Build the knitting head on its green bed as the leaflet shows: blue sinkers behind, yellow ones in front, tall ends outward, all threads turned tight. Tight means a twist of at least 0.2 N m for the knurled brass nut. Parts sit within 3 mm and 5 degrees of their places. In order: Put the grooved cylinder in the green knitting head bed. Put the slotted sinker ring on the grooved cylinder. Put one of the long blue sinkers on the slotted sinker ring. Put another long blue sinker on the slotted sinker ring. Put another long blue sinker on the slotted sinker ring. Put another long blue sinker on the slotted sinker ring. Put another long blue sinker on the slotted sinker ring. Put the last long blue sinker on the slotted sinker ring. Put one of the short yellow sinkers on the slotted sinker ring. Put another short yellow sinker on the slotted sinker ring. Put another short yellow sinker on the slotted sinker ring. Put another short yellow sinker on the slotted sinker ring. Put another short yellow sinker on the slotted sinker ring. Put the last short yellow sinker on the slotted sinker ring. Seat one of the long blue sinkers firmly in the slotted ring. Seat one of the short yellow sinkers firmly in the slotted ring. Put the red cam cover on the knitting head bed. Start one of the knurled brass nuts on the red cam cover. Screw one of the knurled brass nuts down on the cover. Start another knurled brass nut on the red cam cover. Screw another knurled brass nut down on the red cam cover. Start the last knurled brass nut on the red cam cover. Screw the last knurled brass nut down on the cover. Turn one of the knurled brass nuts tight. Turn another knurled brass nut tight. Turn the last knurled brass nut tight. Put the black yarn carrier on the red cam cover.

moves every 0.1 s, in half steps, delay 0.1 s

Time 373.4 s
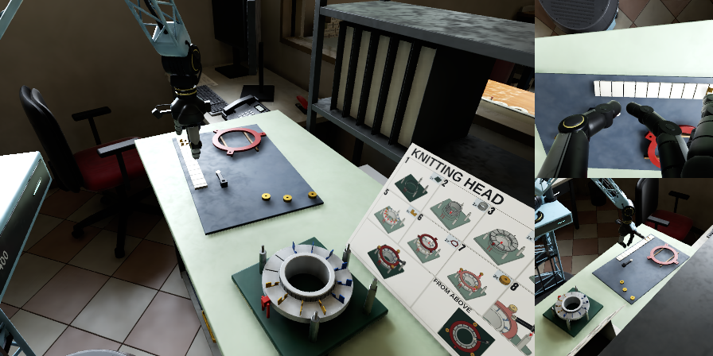C535 R443631483500600498466502594008t500483676i530624657m500514678r470625657e423473409

R439510626
R439510626503498499500
R439510626503498499500
R445518614501496498500
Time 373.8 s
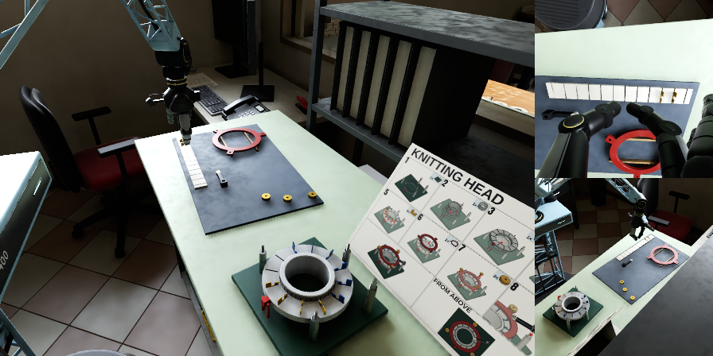C535 R430633509500600498465502594008t500483676i530624657m500514678r470625657e418483425

R455528596
R471538562
R487540529
R499530506
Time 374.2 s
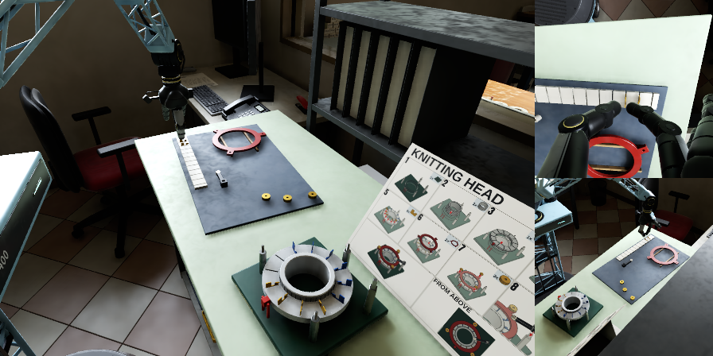C535 R422640526501600497463503593008t500483676i530624657m500514678r470625657e413495438

hold
hold
hold
R501512498
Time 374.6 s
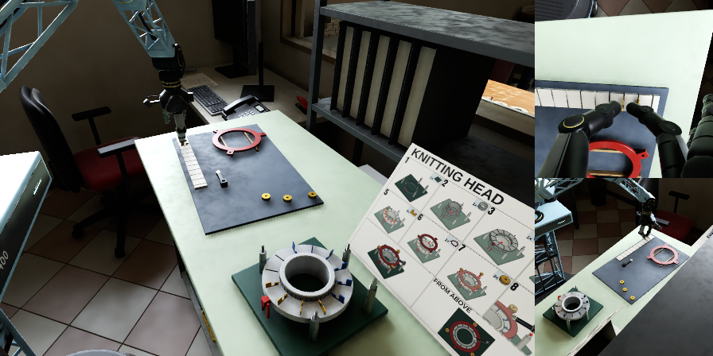C535 R422642527501600498463502593008t500483676i530624657m500514678r470625657e413498440

R501522498
R501528498
R500522500
R500514500502500501500
